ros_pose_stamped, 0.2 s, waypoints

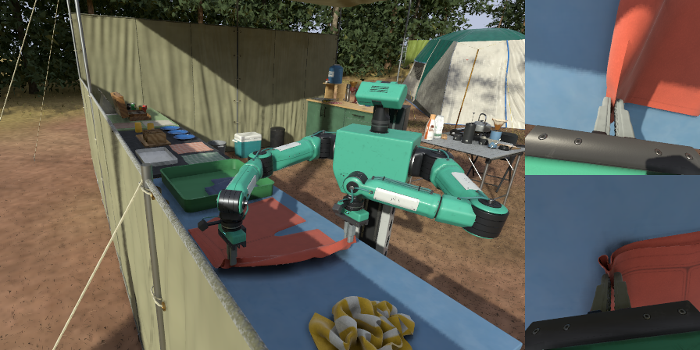R 809 -207 50, 0 1 -100, -41 -91 -1, 6. L 486 63 77, 0 1 -100, -42 -91 -1, 7. Base. Camera 1485 363 670, -78 -53 -34, -57 82 3
right_pose: {position: {x: 0.8093, y: -0.2068, z: 0.0499}, orientation: {x: -0.977, y: 0.211, z: 0.000, w: 0.003}}
right_gripper: {position: 0.0061}
left_pose: {position: {x: 0.4862, y: 0.0630, z: 0.0770}, orientation: {x: -0.977, y: 0.215, z: 0.002, w: 0.004}}
left_gripper: {position: 0.0068}
base: {forward: 0.0000, left: 0.0000, turn_left: 0.000}

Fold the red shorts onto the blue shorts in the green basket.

right_pose: {position: {x: 0.8049, y: -0.2168, z: 0.0671}, orientation: {x: -0.978, y: 0.208, z: -0.003, w: 0.006}}
right_gripper: {position: 0.0074}
left_pose: {position: {x: 0.4787, y: 0.0454, z: 0.1097}, orientation: {x: -0.976, y: 0.216, z: 0.002, w: 0.003}}
left_gripper: {position: 0.0073}
base: {forward: 0.0004, left: -0.0004, turn_left: 0.000}
